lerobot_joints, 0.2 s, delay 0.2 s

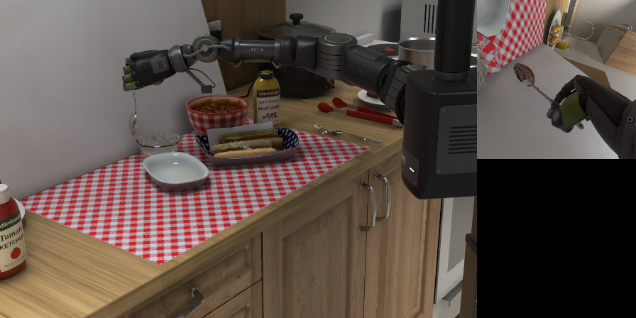R joints 108 69 71 60 112 21 94, 664 -496 184, 64 -62 -46, 72 69 8, 0, tips 23 40 97, 23 54 95, 7 50 61, -12 48 55, -26 46 51. Torso joints 778. Camera 566 1370 712, -8 -93 -36, -100 10 -2
{"j1.pos": 108.3, "j2.pos": 69.1, "j3.pos": 70.9, "j4.pos": 59.5, "j5.pos": 112.1, "j6.pos": 21.1, "j7.pos": 94.2, "grip.pos": 0, "thumb_x.pos": 22.9, "thumb_y.pos": 39.9, "thumb_z.pos": 97.3, "index_x.pos": 22.9, "index_y.pos": 53.8, "index_z.pos": 94.6, "middle_x.pos": 6.5, "middle_y.pos": 50.2, "middle_z.pos": 61.4, "ring_x.pos": -12.1, "ring_y.pos": 48.1, "ring_z.pos": 54.9, "little_x.pos": -25.7, "little_y.pos": 45.7, "little_z.pos": 51.1, "t1.pos": 777.6}

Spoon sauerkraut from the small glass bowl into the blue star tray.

{"j1.pos": 114.3, "j2.pos": 69.0, "j3.pos": 62.4, "j4.pos": 62.6, "j5.pos": 95.8, "j6.pos": 16.6, "j7.pos": 114.8, "grip.pos": 0, "thumb_x.pos": 25.7, "thumb_y.pos": 56.2, "thumb_z.pos": 87.8, "index_x.pos": 26.8, "index_y.pos": 38.5, "index_z.pos": 78.2, "middle_x.pos": 6.5, "middle_y.pos": 50.4, "middle_z.pos": 61.8, "ring_x.pos": -12.2, "ring_y.pos": 48.3, "ring_z.pos": 55.5, "little_x.pos": -25.4, "little_y.pos": 45.8, "little_z.pos": 51.2, "t1.pos": 777.6}
